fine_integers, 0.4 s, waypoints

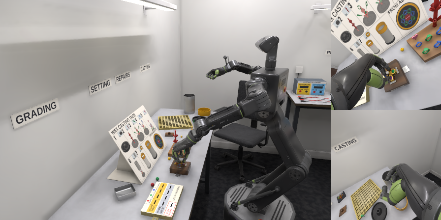R 507 -96 320, 28 77 -57, 94 -35 -1, 8, tips 18 30 106, 18 64 107, 6 43 74, -10 40 66, -21 39 59. L 226 727 59, -1 0 -100, -91 -41 1, 10, tips 13 -35 123, 25 -64 126, 5 -55 123, -10 -43 56, -22 -42 51. Base. Camera -376 1607 697, 59 -74 -32, -79 -61 -3
50749,-9645,32011,-19697,-13647,-10202,815,1776,3026,10631,1785,6366,10749,589,4315,7372,-978,4039,6607,-2128,3938,5926,22606,72712,5876,26354,-17034,-222,1002,1331,-3468,12342,2488,-6449,12635,534,-5490,12270,-991,-4277,5564,-2172,-4155,5119,0,0,0

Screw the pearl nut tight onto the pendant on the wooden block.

50798,-9628,31999,-19695,-13636,-10194,812,1773,3028,10630,1782,6341,10736,580,4331,7400,-981,4048,6615,-2108,3935,5932,22722,72552,5889,28963,-11842,-164,1000,1335,-3500,12339,2485,-6455,12639,543,-5504,12270,-1002,-4300,5524,-2104,-4074,5193,15,9,-4
